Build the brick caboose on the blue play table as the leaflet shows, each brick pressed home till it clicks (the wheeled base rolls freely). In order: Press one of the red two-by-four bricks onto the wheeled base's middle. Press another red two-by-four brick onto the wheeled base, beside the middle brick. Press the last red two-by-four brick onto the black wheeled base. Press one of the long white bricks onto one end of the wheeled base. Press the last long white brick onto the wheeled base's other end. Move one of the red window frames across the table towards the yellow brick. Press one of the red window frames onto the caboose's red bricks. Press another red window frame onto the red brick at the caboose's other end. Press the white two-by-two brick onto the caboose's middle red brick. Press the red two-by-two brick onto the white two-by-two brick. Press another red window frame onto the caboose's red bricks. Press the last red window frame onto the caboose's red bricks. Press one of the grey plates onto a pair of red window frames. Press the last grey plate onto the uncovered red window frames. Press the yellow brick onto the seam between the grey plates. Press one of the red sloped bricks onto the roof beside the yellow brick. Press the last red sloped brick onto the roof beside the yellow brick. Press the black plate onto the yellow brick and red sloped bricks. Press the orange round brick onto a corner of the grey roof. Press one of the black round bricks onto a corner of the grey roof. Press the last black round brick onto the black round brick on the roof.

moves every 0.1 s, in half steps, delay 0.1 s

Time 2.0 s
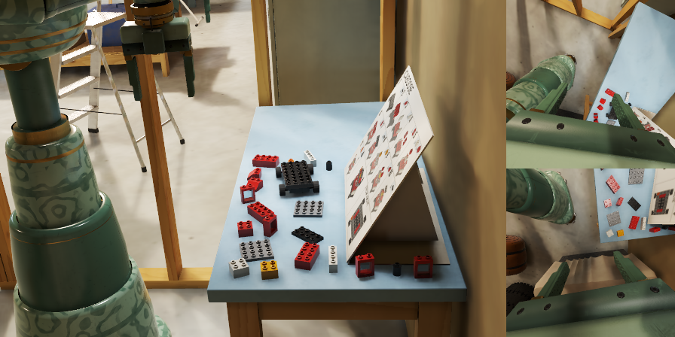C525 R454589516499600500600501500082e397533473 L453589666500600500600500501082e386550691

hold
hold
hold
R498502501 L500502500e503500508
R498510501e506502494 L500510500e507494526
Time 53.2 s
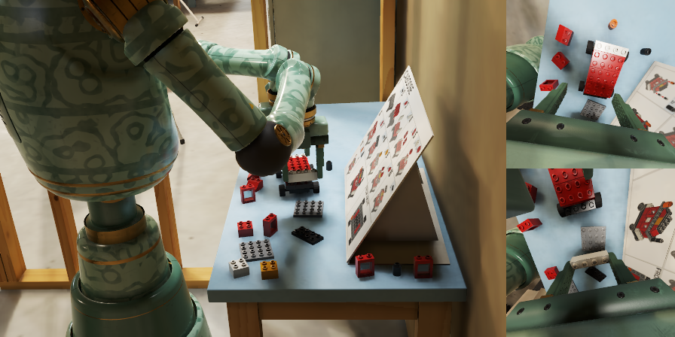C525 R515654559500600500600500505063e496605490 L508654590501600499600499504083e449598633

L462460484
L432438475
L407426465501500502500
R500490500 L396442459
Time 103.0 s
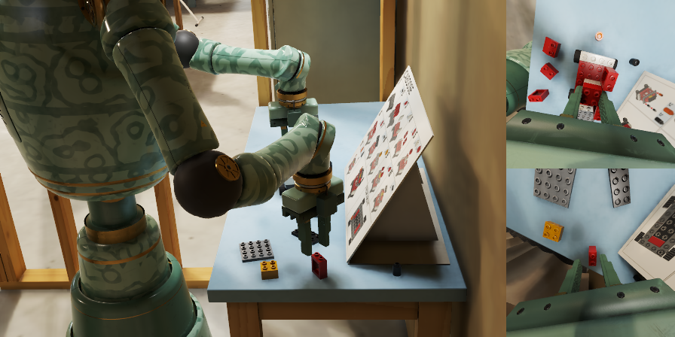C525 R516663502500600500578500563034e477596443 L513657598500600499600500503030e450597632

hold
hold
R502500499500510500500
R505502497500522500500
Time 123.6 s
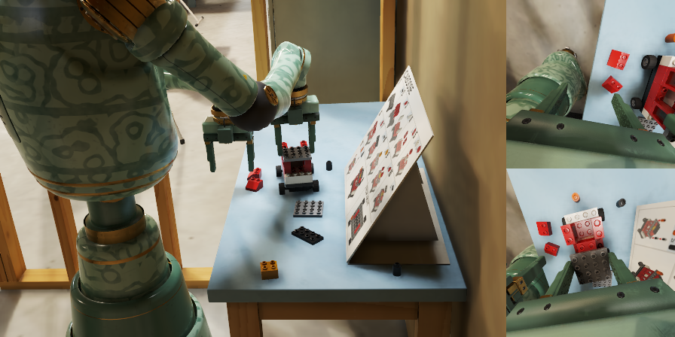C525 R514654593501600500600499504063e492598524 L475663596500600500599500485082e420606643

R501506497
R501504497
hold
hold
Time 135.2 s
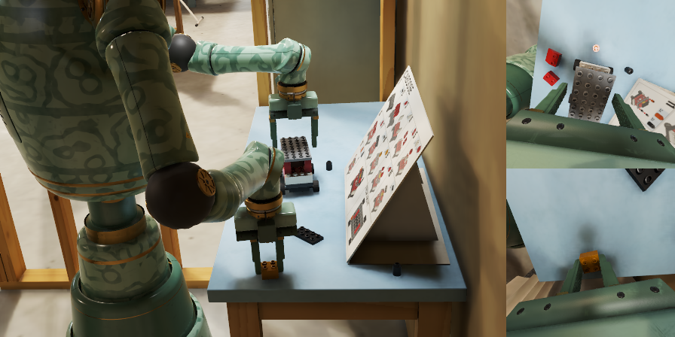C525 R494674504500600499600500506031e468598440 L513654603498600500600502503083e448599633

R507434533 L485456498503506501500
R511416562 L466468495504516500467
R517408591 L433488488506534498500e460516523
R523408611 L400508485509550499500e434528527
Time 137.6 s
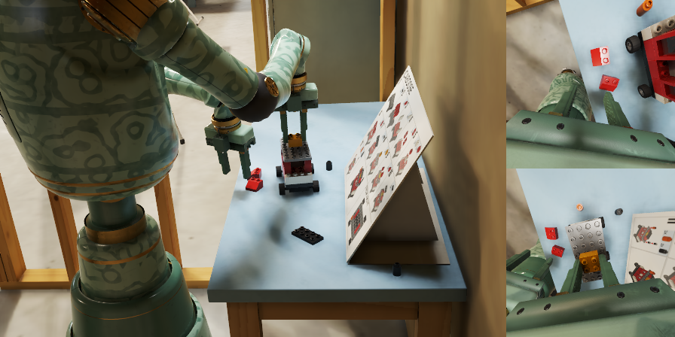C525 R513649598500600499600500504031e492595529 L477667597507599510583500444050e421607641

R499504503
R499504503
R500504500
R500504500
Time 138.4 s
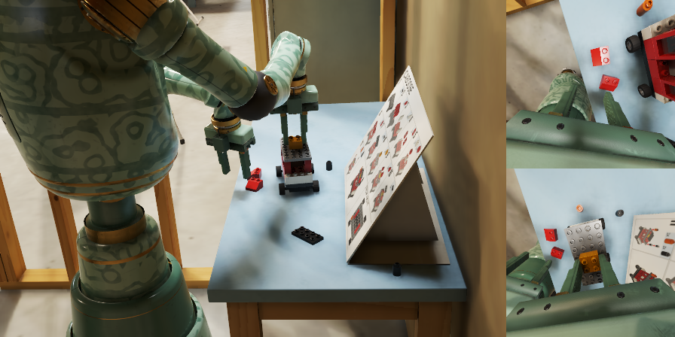C525 R514650598500600500600500504031e492595530 L477667597507599510583500444050e421607641

R500520496
hold
R500512496
R501506497
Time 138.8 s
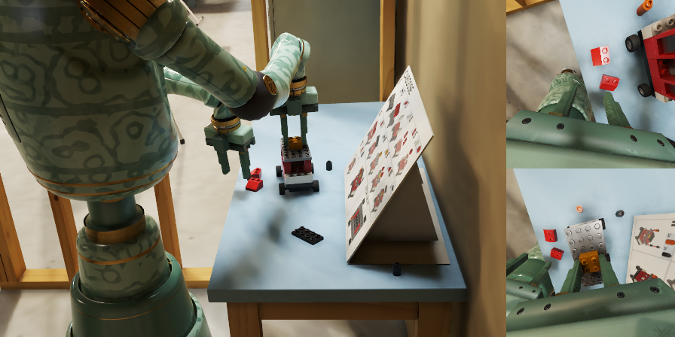C525 R514651598500600500600500504031e492595530 L477667597507599510583500444050e421607641

R499504498
hold
hold
hold
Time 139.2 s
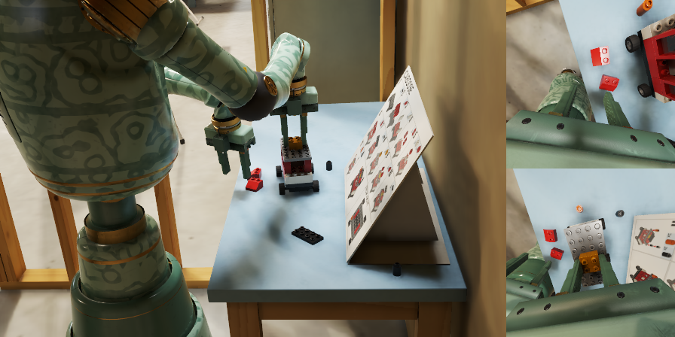C525 R514651598500600500600500504031e492595530 L477667597507599510583500444050e421607641

hold
R500500500500500500500
hold
hold
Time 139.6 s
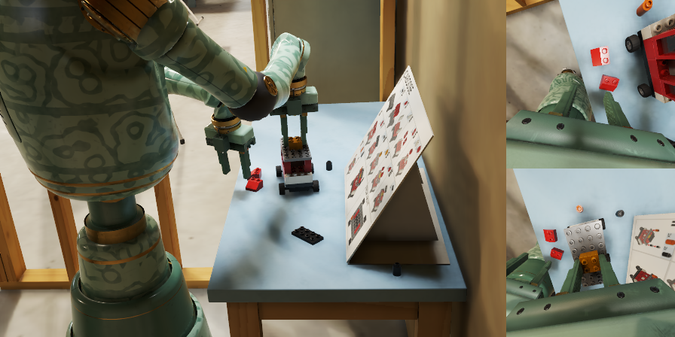C525 R514651598500600500600500504031e492595530 L477667597507599510583500444050e421607641

hold
hold
R500500500500500500520
hold
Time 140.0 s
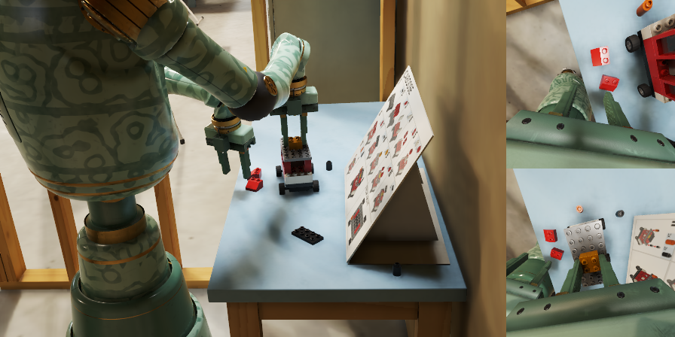C525 R514651598500600500600500504044e492595530 L477667597507599510583500444050e421607641

hold
hold
R499492498
R500478496498500501500 L502498499
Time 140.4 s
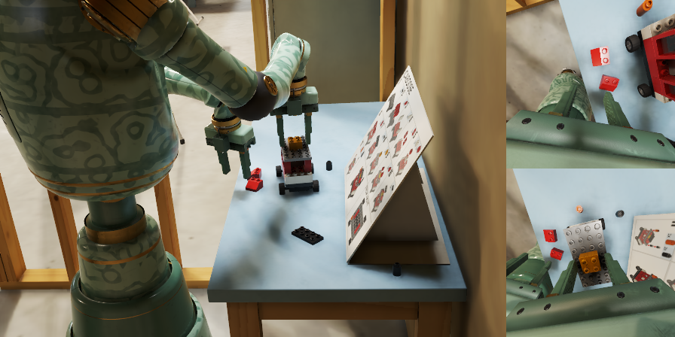C525 R514650598500600500600500504051e492595529 L477667597507599510583500444050e421607641

R499474484498498501500 L506494498
R500478462499490498500 L509492499
R500488433500480500500 L512492497
R501496405500472500500 L514494496
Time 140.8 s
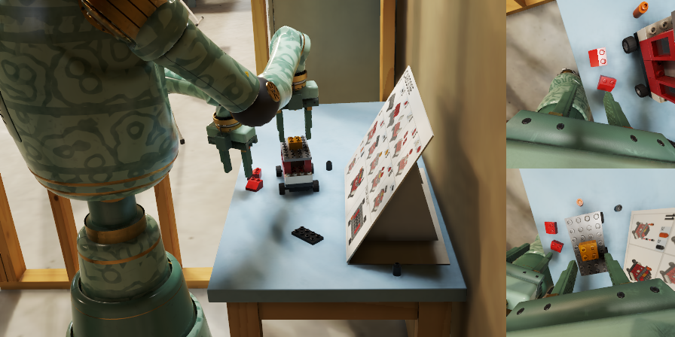C525 R514646591500600499599500512051e494599522 L479666597507599510583500444050e423607641

R501508386500466500500 L518498495
R500524380498464501500 L522500498
R501544379498462501500 L522500498
R501564379498462501500 L521500499
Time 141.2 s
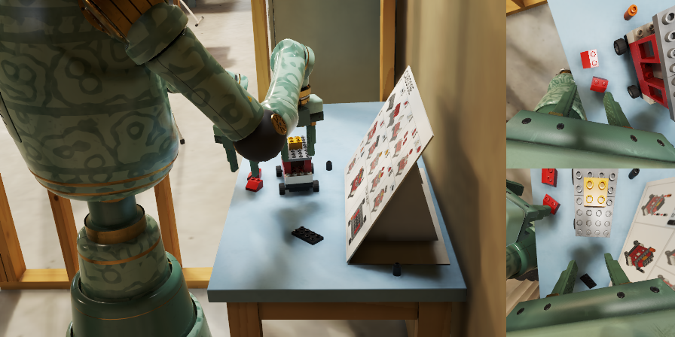C525 R514652563501600500591499541051e494605497 L484666596507599510583500444050e426607639

R500576380498464501500 L517504497
R500578384498466501500 L512506497
R501570397498468501500 L509504499
R501550426500476500500 L507502500
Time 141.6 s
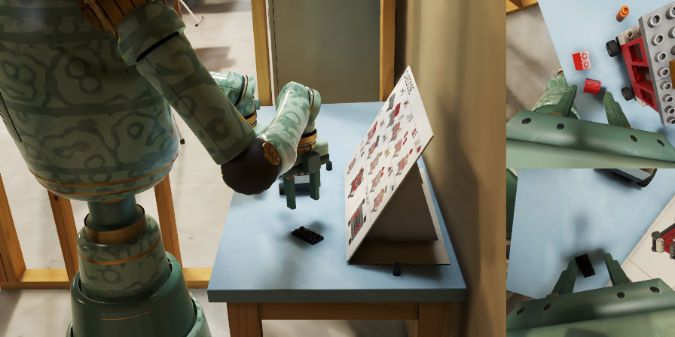C525 R514666542500600499580500560051e489606475 L487667596507599510583500444050e428607638

R498528456500486500500 L504502500500500500500
R500510481
R500502496
hold
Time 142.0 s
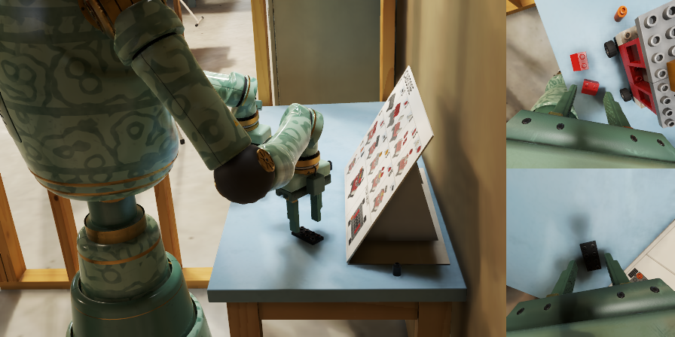C525 R514670536500600499576500564051e488606470 L488667596507599510583500444050e429607637

hold
L498508501
L497516499
L497524499
L497526499500502500500
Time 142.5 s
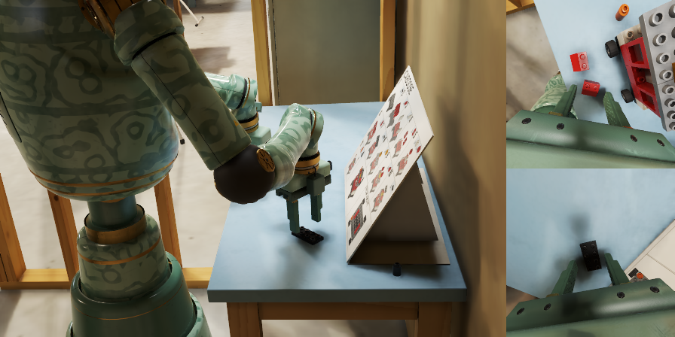C525 R514670536500600499577501564051e488606470 L487669596507599510583500444050e429607637

L500522500
L500514500
L500506500
L499502498
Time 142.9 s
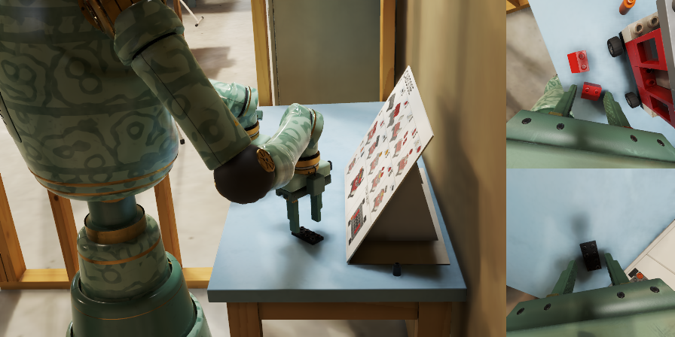C525 R514670536500600499577501564051e488606470 L487674596507599510582500443050e429608636

hold
L500500500500500500460
L500500500500500500460
L500500500500500500467
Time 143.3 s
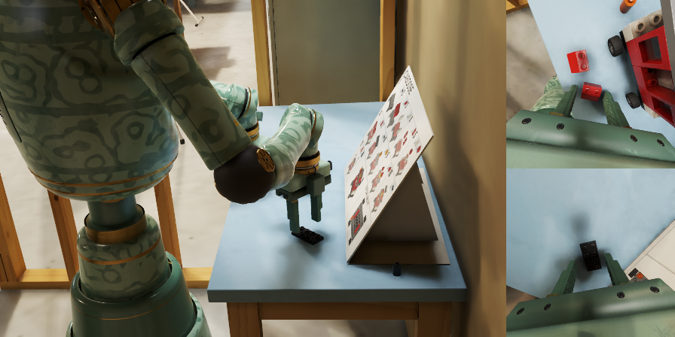C525 R514670536500600499577501564051e488606470 L487674596507599510582500443031e429608636

hold
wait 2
L498482501
L498462501
L500440500500498500500
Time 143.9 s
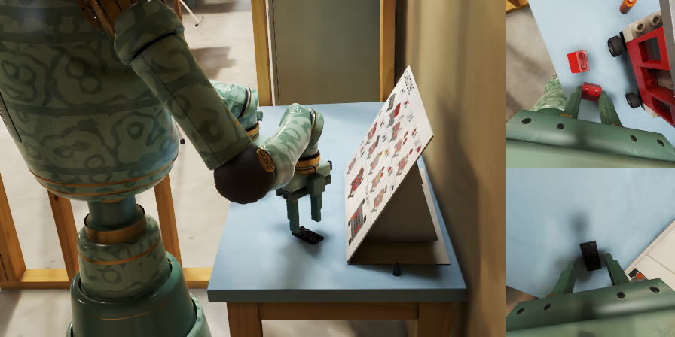C525 R514670536500600499577501564051e488606470 L487671596507599510582500443030e428607637

L506426498500496500500
L523416492500484500500
L544414487501470502500
L568416481501454502500
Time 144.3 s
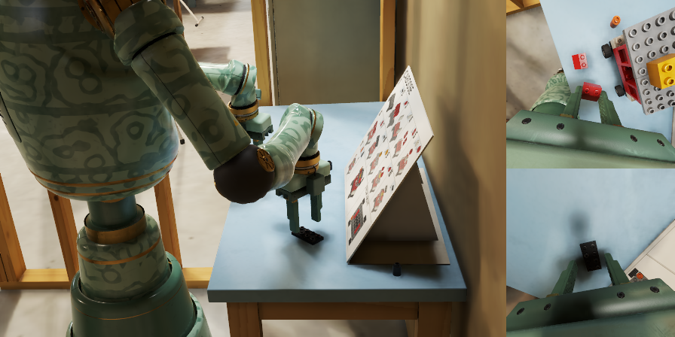C525 R514670536500600499577501564051e488606470 L490655595507599510586499450030e435605637

L585422474500442500500
L587442473500440500500
L577468475500446500500
L555496482499462498500
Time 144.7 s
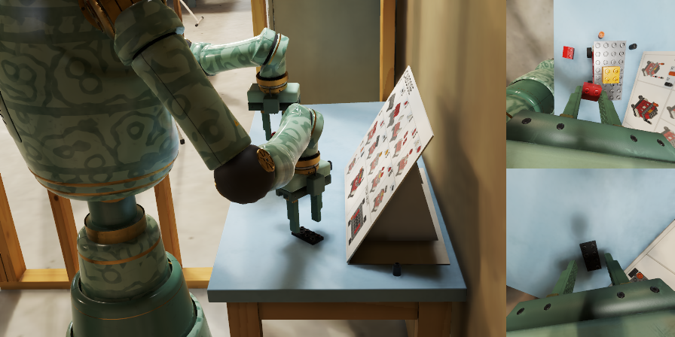C525 R514670536500600499577501564051e488606470 L508642590500599512599501488030e452598626

L531516490499478498500
L512526497
L503526501501498497500
L499520506
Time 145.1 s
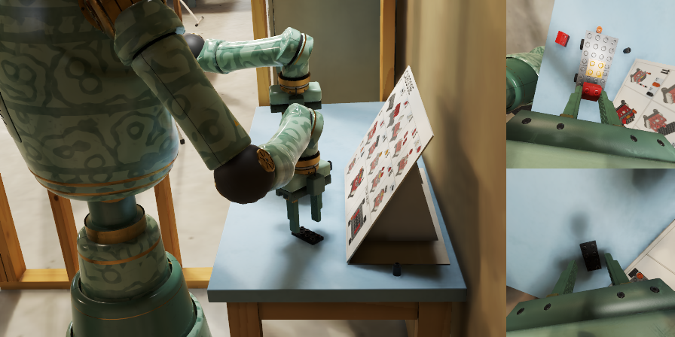C525 R514670536500600499577501564051e488606470 L514645588499599512600501503030e454597622

L498514511
L498508508
hold
hold
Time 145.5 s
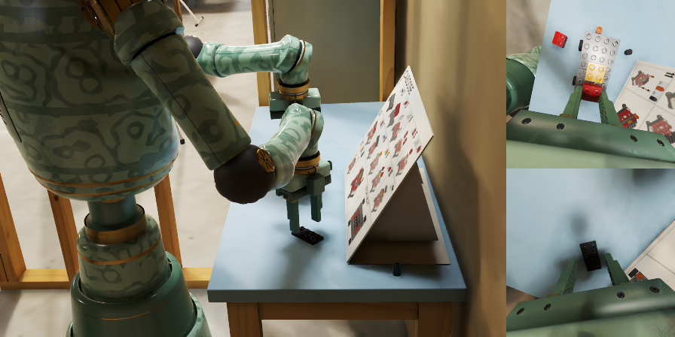C525 R514670536500600499577501564051e488606470 L514647589500599512600500503030e454598622

hold
L498500501
L499500503
L499502506
L500504507
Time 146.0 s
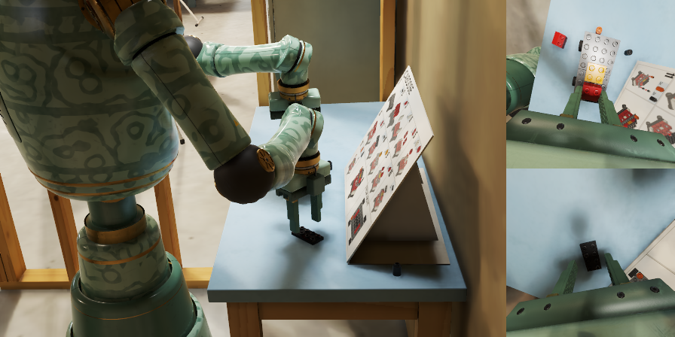C525 R514670536500600499577501564051e488606470 L514648590500599512600500503030e453598623

L499504506
L499504503
L498504501
L500504500
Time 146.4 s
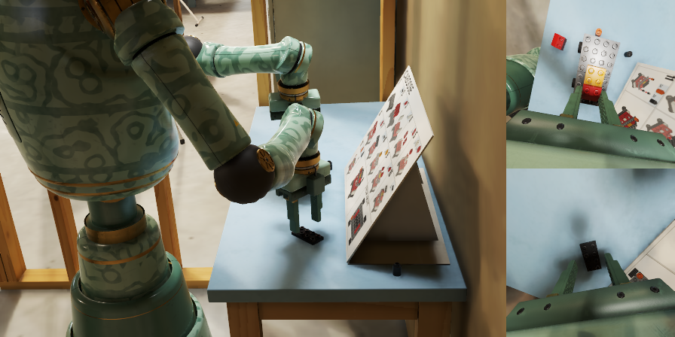C525 R514670536500600499577501564051e488606470 L514649591500599512600500503030e453598623

L500504500
L503504501
L503510501
L500518500
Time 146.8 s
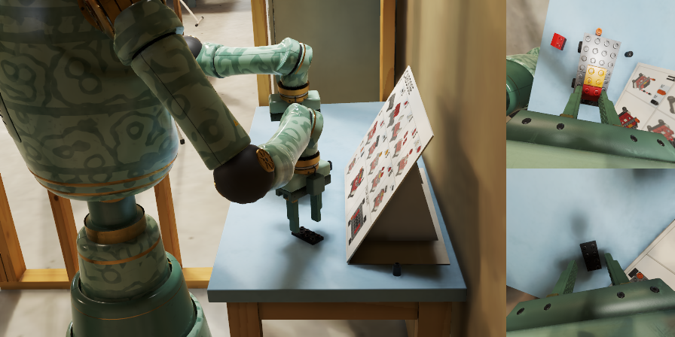C525 R514670536500600499577500564051e488606470 L514649591499599512600500503030e453598623

L498520501
hold
L499510503
L499504503
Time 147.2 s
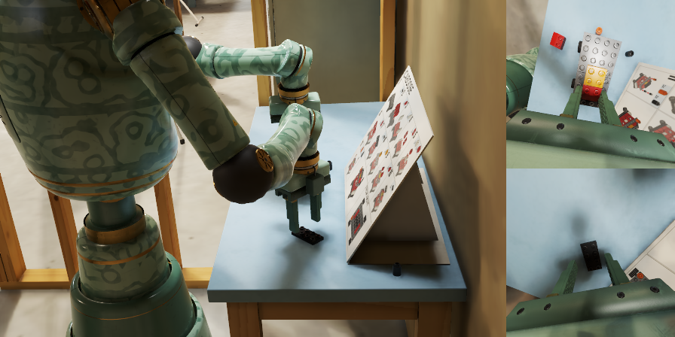C525 R514670536500600499577500564051e488606470 L514650591500599512600500503031e453598623

hold
L500502500
hold
hold
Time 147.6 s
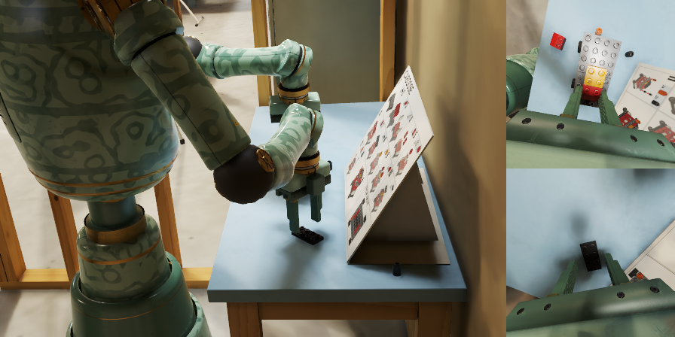C525 R514670536500600499577500564051e488606470 L514650591500599512600500503030e453598623

hold
L500500500
hold
hold
hold
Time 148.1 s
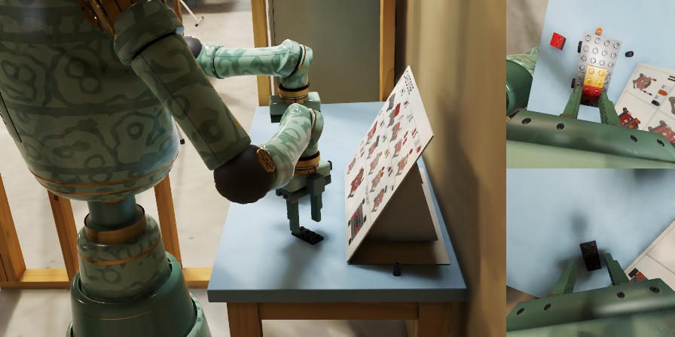C525 R514670536500600499577501564051e488606470 L514650591500599512600500503030e453598623

L500500500500500500520
hold
hold
hold
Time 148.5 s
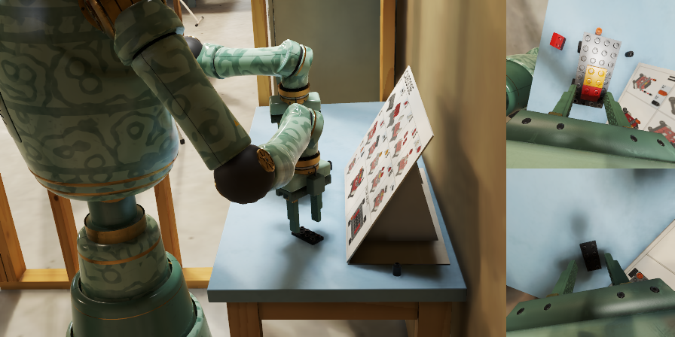C525 R514670536500600499577501564051e488606470 L514650591500599512600500503050e453598623

L500492500
L498476501
L497462502500496500500
L493458504498490501500
L485466510497478499500
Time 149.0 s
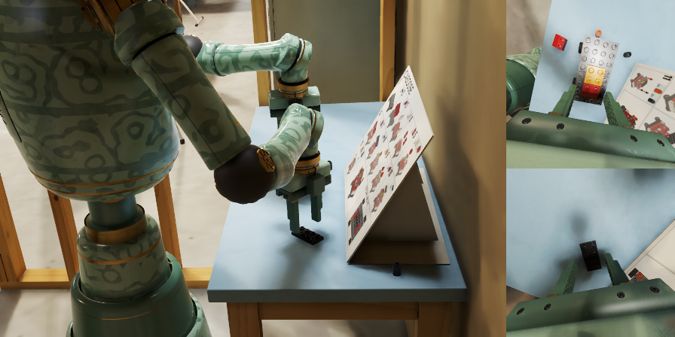C525 R514670536500600499577501564051e488606470 L513645591499599512600500505050e453597625

L471482521497458499500
L459496528496442500500
L452502533494434499500
L450510534493432497500
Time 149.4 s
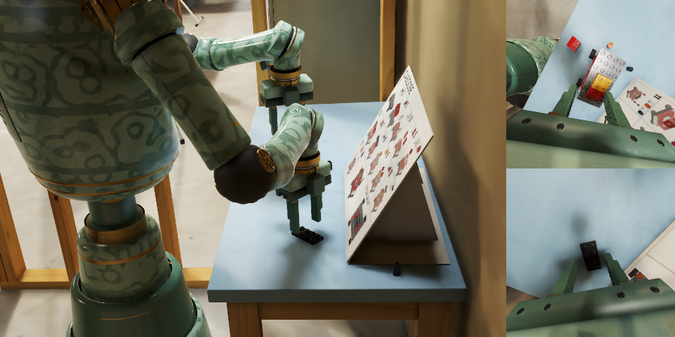C525 R514670536500600499577501564051e488606470 L507641596497600508593500537050e448599632

L451526535493430497500
L453548534496430498500e436530522
L453568534496432498500
L452578533497432495500
